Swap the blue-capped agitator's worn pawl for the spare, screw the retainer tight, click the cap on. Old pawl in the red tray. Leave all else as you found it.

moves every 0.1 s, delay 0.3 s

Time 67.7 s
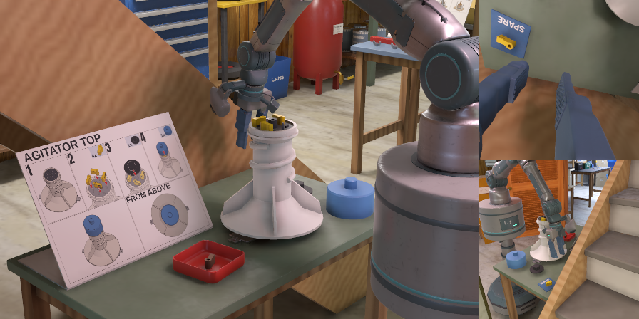C520 R506671738486598514426499433041e554542668

R519525524502504501500
R514519515
R509513509501502500500
R504507504501501500500
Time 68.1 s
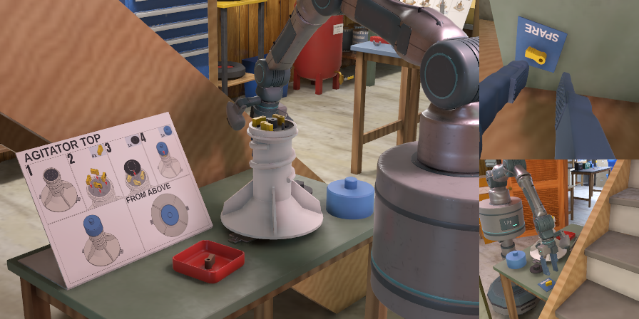C520 R516685753487598517421499439041e559558677

R501502500
hold
hold
hold
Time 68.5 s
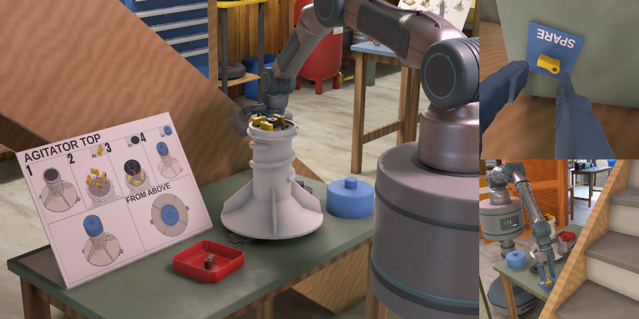C520 R519690757487597518419500441041e561565680

hold
hold
R500498498
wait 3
R501504499500501500500
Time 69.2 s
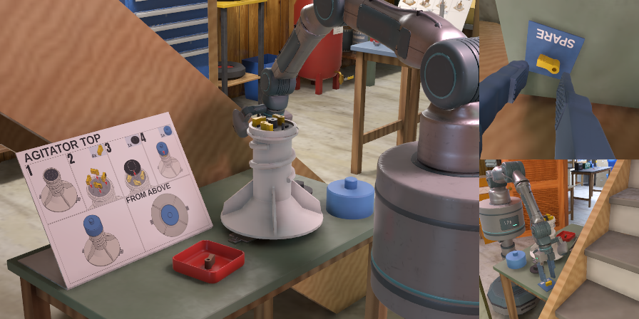C520 R519690757487597518419500441041e561565680

R503509499500502500500
R503513499500502500500
R501513500
R500512499
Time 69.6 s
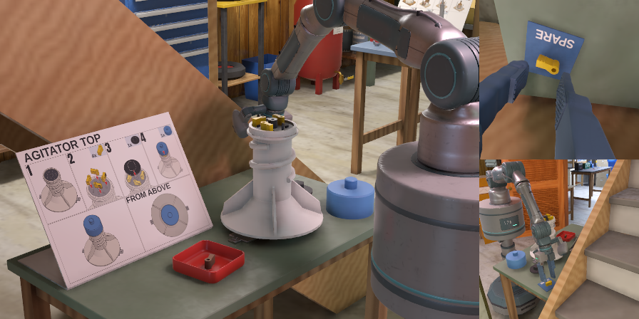C520 R519691757487597518419500442041e561565680

R500509499
R500503499
hold
hold
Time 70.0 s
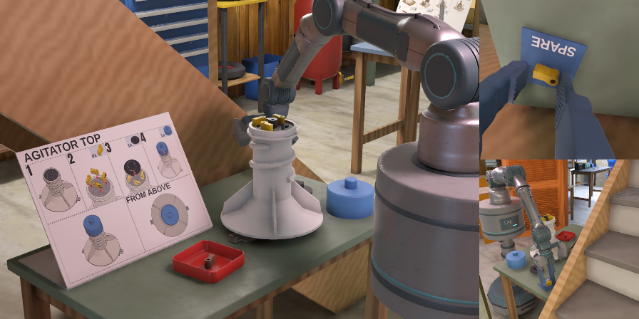C520 R519697757487597518418500443041e560570681

hold
R501498499500500500487
hold
hold
R500499499
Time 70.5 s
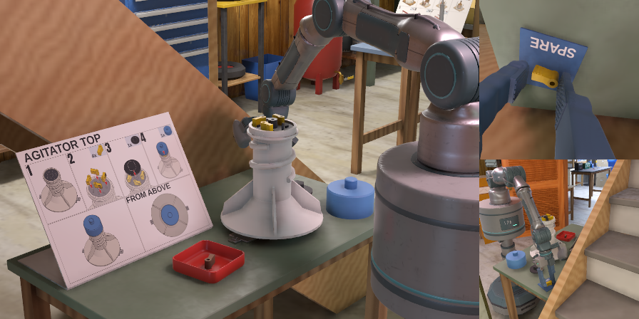C520 R519697757487597518418500443041e560571681

hold
R500499499500500500494
R500494499
R500484498
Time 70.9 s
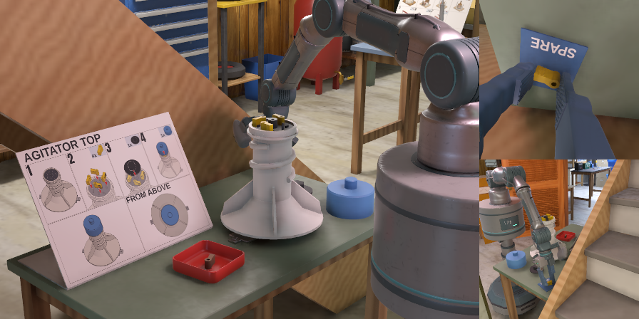C520 R520697757487597518418500443033e560571681

R501470494
R501458488
R502450479
R502446471
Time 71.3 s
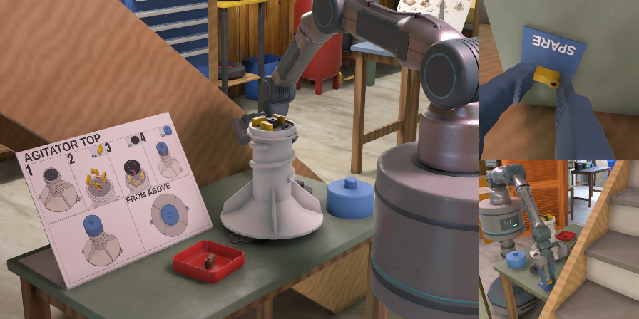C520 R519694757487597518418500443033e560569681

R503445464
R503446460
R503448457
R503451455
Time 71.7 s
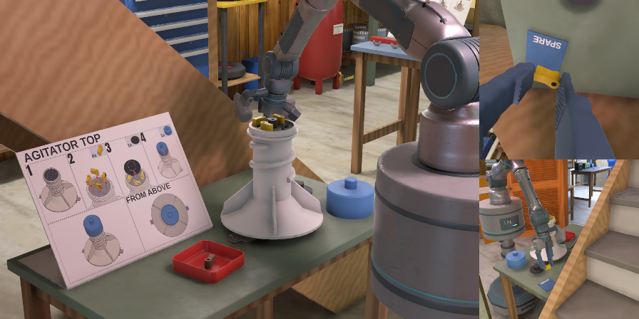C520 R520674748487597519418500443033e561548675

R503453453499499499500
R503454451
R504455449499498500500
R504458448499498500500
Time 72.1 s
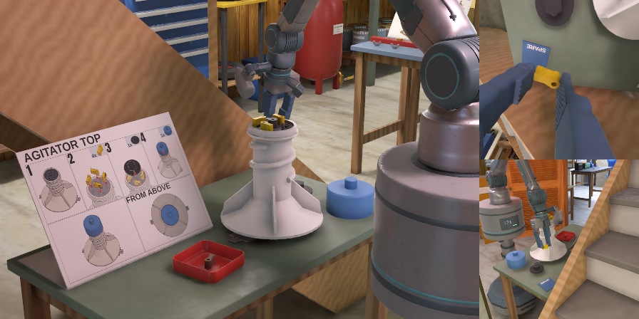C520 R521654731487597519418500443033e564525662

R504460447499497500500
R503462446499497499500
R504465444499496499500
R504469442499495500500
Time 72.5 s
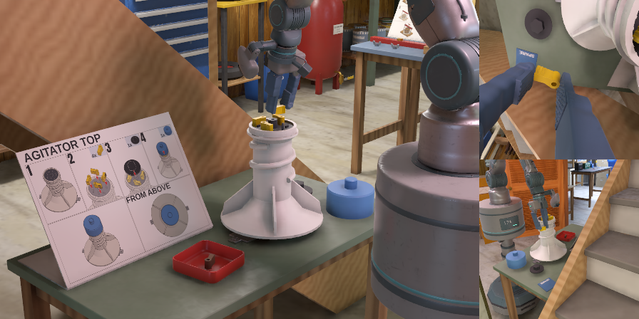C520 R523636710486597519419500441033e569507645

R504477443499494500500
R504488447499494500500
R503503458499495500500
R502516471499497500500
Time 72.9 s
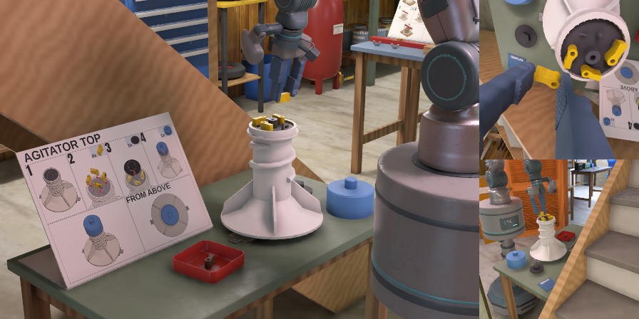C520 R524623688485597518423500436033e576494627

R501523484
R501521493499499500500
R501513498
R502505499
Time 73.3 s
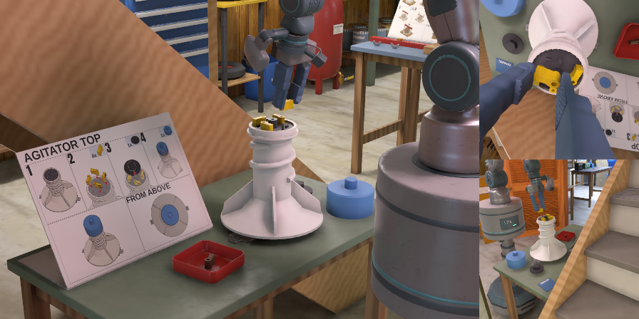C520 R525625673484597517427500432033e579490618

hold
R501499499
hold
hold
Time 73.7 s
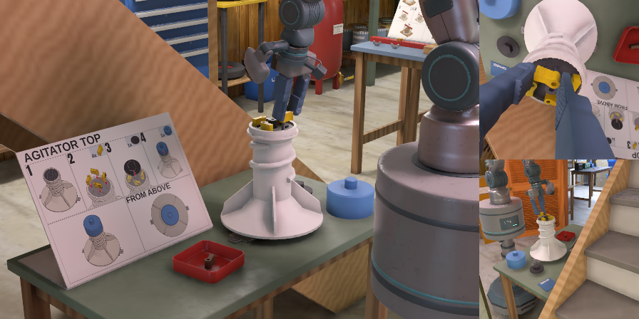C520 R525631672484597516427500431033e576492620

hold
R502499500
hold
hold
hold
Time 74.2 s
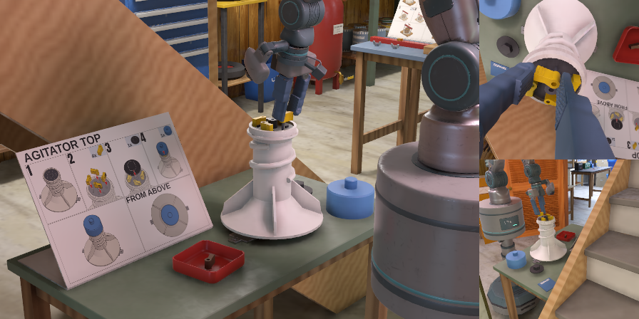C520 R525631672484597516427500431033e576492620

hold
R500499499
R500500499
R500502499
R501504499
R501505499
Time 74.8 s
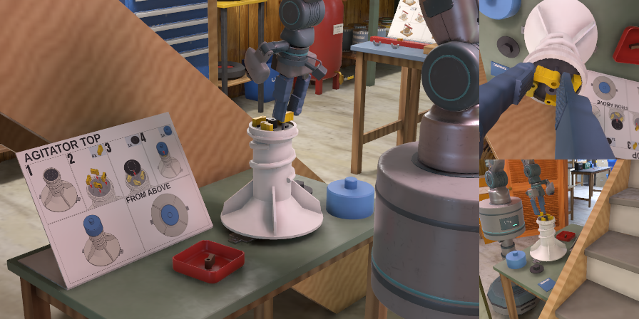C520 R525631672484597516427500431033e576492621

R500505500
R500505500
R500505500
R500505500
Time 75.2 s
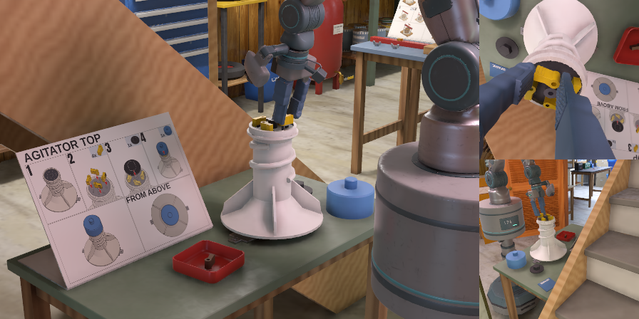C520 R525633672484597516427500431033e575492622

R500505500
R500504500
R500502500
R500499499
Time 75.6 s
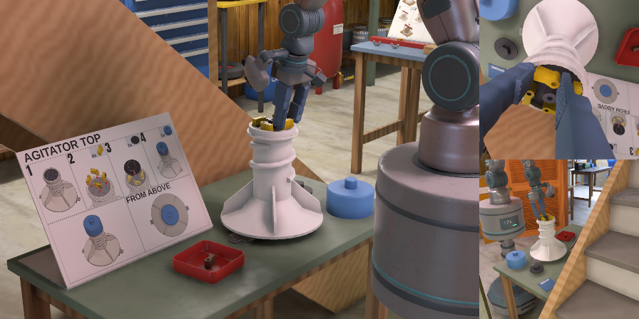C520 R525635672484597516427500431033e573494623

hold
hold
hold
hold
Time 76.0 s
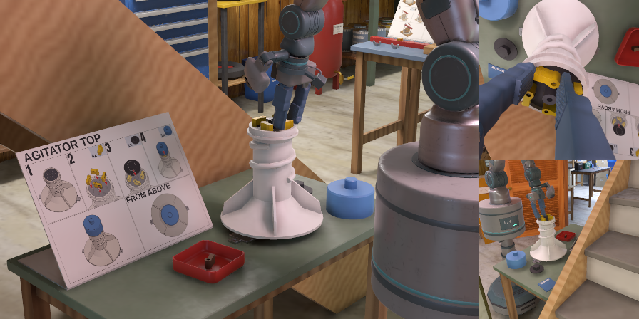C520 R525636672484597516427500431033e573494624

hold
R500499500500499500510
R500499500500499500507
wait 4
R501495499
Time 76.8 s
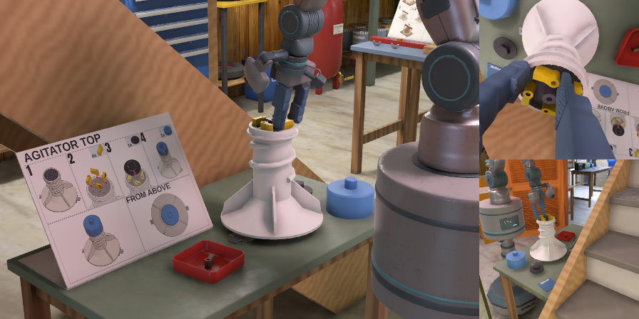C520 R525636672484597516428500431040e573494624

R500487499
R502481503501498499500
R506478511501492497500
R511483523501485495500
R514492535501478493500
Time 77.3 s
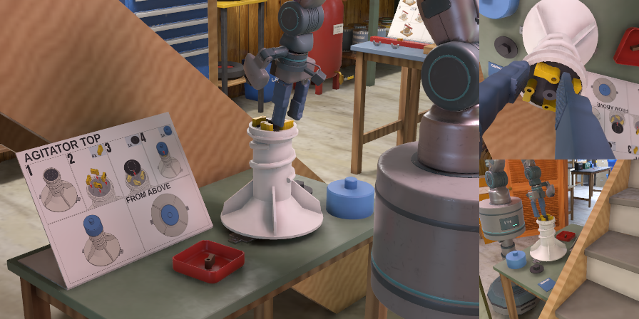C520 R525633672484597516428500431040e574493622

R517503541501474492500
R517511541500470491500
R516516538500468491500
R515519534500467492500
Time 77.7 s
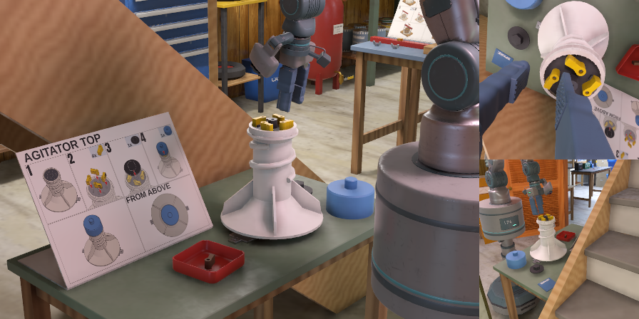C520 R529628683488598514447506416040e577492624

R514522531499466493500
R513526529499465494500
R512530529498464494500
R511534527498464495500
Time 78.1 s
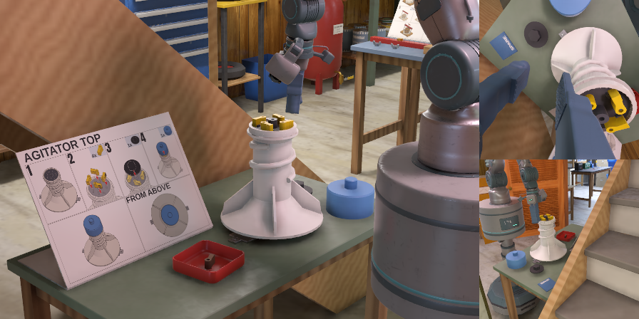C520 R535635698494599509490508401040e575499637

R510539526498465496500
R510547524498468497500
R509553522498475498500
R508556517
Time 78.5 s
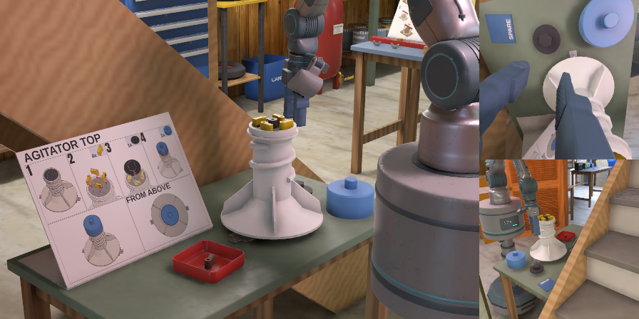C520 R539648710498600503540503408040e572510651

R506553512
R503546507501501500500
R502537504
R501526501501501500500
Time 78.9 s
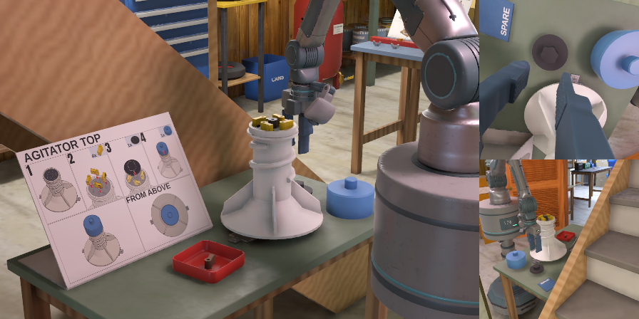C520 R543670718500600499564499423040e569527666

R501517500
R500511500
R500507499
hold
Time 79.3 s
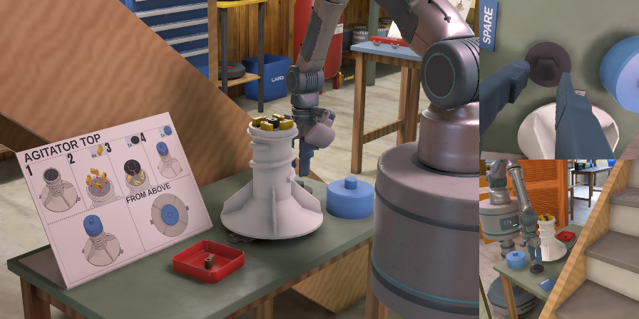C520 R544685720500600499563499422040e566539673

hold
hold
R500499499
R500499499500500500510
hold
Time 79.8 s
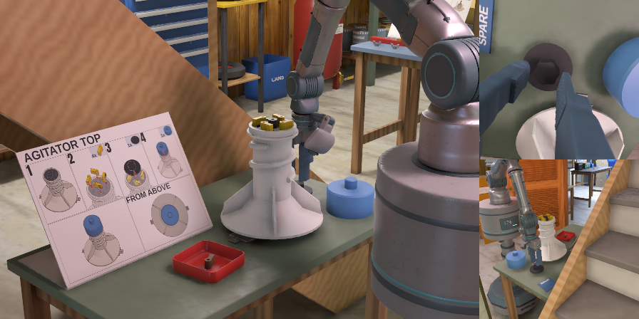C520 R543687720500600500563500422040e566542674

hold
hold
hold
R500503499
R500508499501501500500
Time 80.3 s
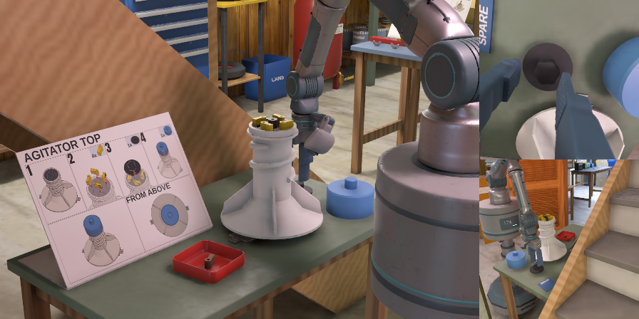C520 R543687720500600500563500422050e566542674

R500514499
R500516500
R501513500
R501509500
R500504499
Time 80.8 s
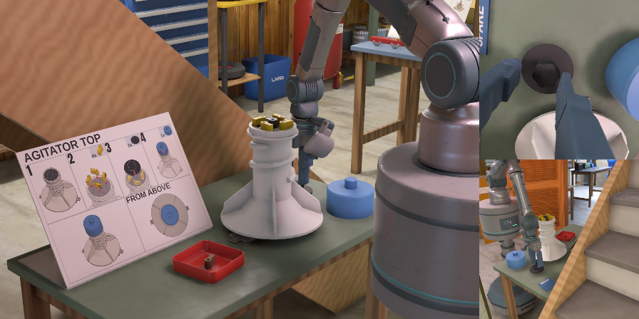C520 R543691720500600500562500422050e565544675

hold
hold
hold
R501499499500500500460
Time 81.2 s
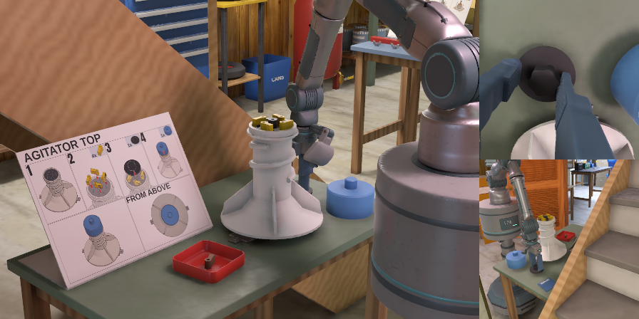C520 R543695720500600500562500422050e564548677

R501499499500500500460
R501499499500500500460
R500498499500500500464
hold
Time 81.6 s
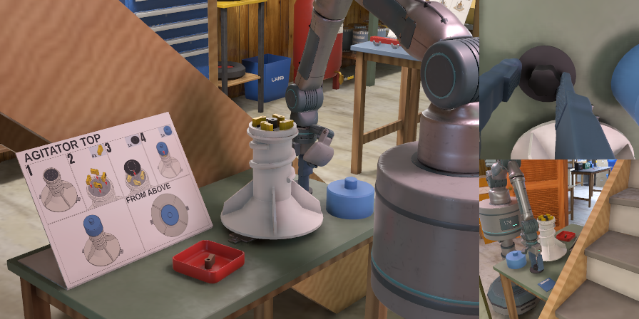C520 R543696720500600500562500422044e564548677

hold
R500494499500499500500
R500485499500498500500
R500471499500495500500
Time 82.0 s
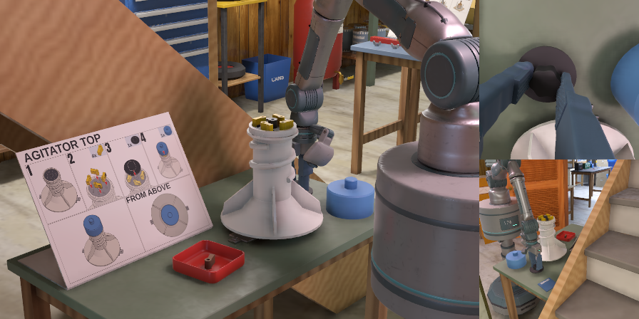C520 R543696720500600500562500422035e564548677

R500456498500491500500
R499445496500487500500
R498438493500483500500
R496435490500479500500
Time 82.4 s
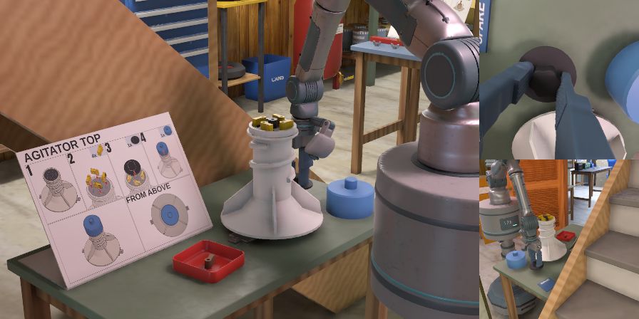C520 R543688720500600500566500425035e565544675

R495434487499476500500
R493435484499474499500
R491437480499473499500
R489439474500471500500
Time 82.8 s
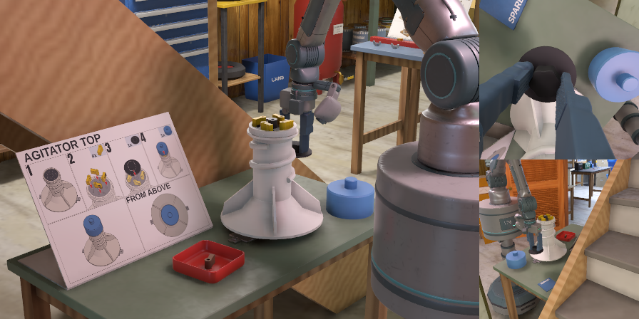C520 R542663717500600501583501444035e569526665

R487441469500470500500
R485446464500470500500
R482452458499470499500
R480462453499470499500
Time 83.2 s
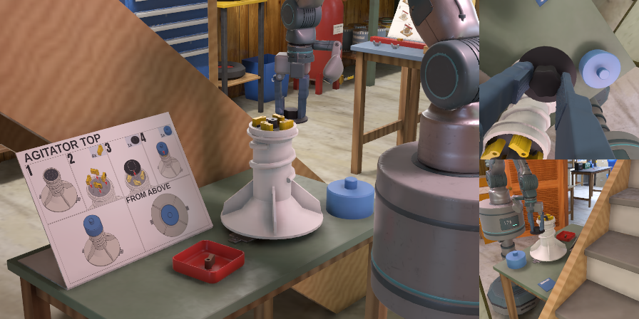C520 R538638709500600501598501481035e572509651

R479475451499472500500
R481491456499477500500
R485507467499482500500
R491517479499488500500
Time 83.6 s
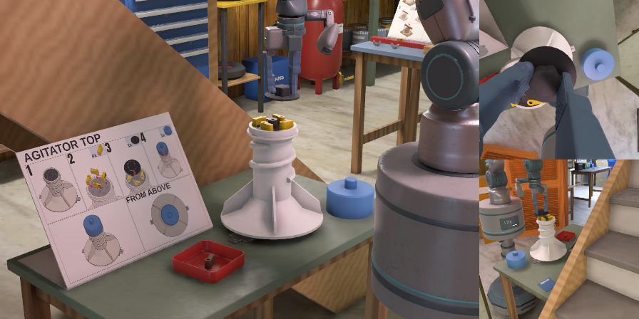C520 R531620692500600501597499523035e575497633

R496519490
R500513496
R501505499500500501500
hold
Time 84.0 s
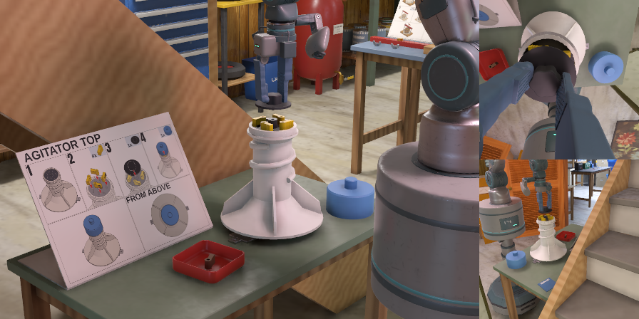C520 R526624680501600500590499544035e573495627

hold
R501499500
R501500500
R501502501
